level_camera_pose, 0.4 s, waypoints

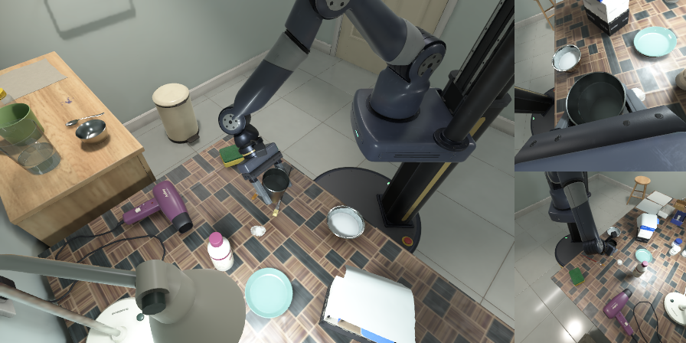R 33 615 423, 47 72 -50, -72 -1 -69, 68. Camera 1470, -3 78 62, 100 4 0
R508654356547572450428499431068

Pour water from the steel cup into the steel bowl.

R530654351548579462439500421053
